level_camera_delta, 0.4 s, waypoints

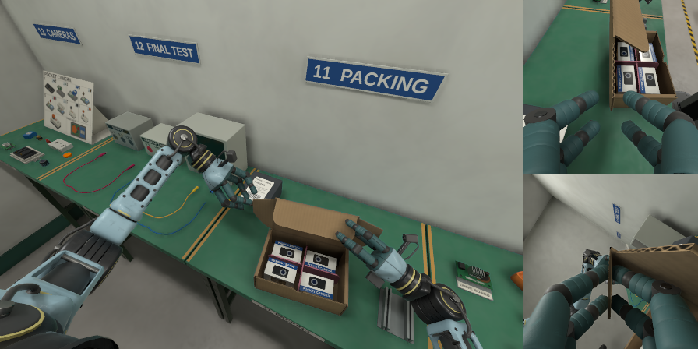R 196 440 292, -73 -26 63, 18 82 55, 0, tips 19 -7 131, 19 7 130, -19 5 131, -19 -8 131. L -42 448 402, 71 67 -24, -30 -1 -95, 24, tips 19 20 131, 19 -20 131, -19 -20 131, -19 20 131. Base. Camera 635, 0 67 74, 100 0 0

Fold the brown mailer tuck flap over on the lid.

R498490495464500512521t500486500i500513500m500514500r500486500 L500500500500500500499t500499500i500500500m500500500r500500499 B500500500
